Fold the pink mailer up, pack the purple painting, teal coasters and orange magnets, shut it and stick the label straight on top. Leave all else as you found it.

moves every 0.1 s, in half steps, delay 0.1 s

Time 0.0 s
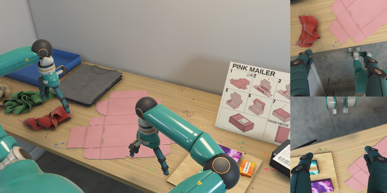C535 R498708448500600501424499565126t500425646i512574647m488574647e547661391 L406683505499600500576501435126t500575645i512426647m488426647e341644474

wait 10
B503502504
B511509513
B522518524
B532525534
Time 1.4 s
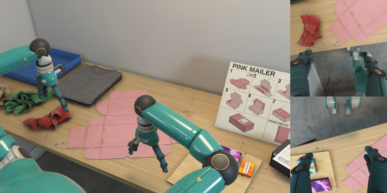C535 R496708453500600501423499563126t500425646i512574647m488574647e546661396 L403682507499600501577501436126t500575645i512426647m488426647e340644475

B537530541
B539532544
B537530542
B532526536
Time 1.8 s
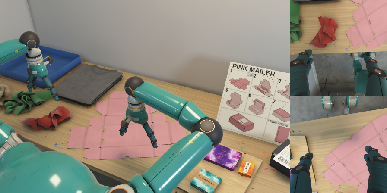C535 R484708487500600500415500552126t500425646i512574647m488574647e541661439 L384683528499600500585501448126t500575645i512426647m488426647e326644487

B523520527
B514512516
hold
hold
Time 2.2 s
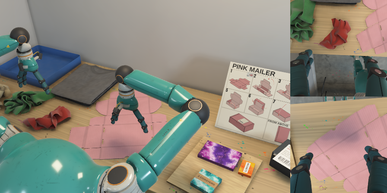C535 R477708500500600500412500547126t500425646i512574647m488574647e538661454 L376683535499600500588500452126t500575645i512426647m488426647e320644491

hold
hold
hold
hold
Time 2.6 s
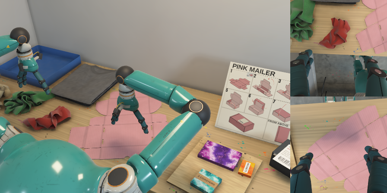C535 R478708499500600500412500548126t500425646i512574647m488574647e538661454 L376683534499600500588501452126t500575645i512426647m488426647e320644491

hold
R521502522503474495500t500503500i500497500m500497500
R542506544507450487500t500512500i500489500m500489500
R550506552508440486500i500488500m500488500
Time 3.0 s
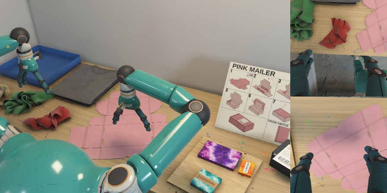C535 R482709504504600504405502531123t500429646i512570647m488570647e538662454 L376683534499600500588501452126t500575645i512426647m488426647e320644491

R550506552508440486500t500510499i500489499m500489499
R550506552510440486500t500507499i500490499m500490499e505506497
R550506552510438486500t500506500i500489500m500489500e508506494
R551506551510438484500t500506500i500488500m500488500e511506490
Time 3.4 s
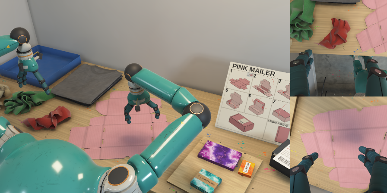C535 R492710514510599512401511492100t500440645i512557646m488557646e539664454 L376683534499600500588501452126t500575645i512426647m488426647e320644491

R550506552510438484500t500506500i500487498m500487498
R552506553510440486500t500507500i500488494m500488494
R551508551508440486500t500508500i500487488m500487488
R551506551510438486500t500509500i500487486m500487486
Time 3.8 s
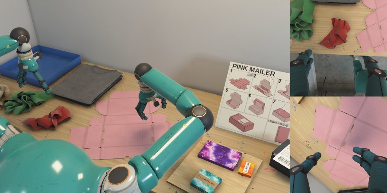C535 R505711527512596525419524446073t500449646i512539641m488539641e541667452 L376683534499600500588501452126t500575645i512426647m488426647e320644491

R551506551510438486500t500509496i500494492m500494492
R553506551510440486500t500509492i500497495m500497495
R552508553510440486500t500510489i500498498m500498498
R552506553510438484500t500512489i500501500m500501500e505510497
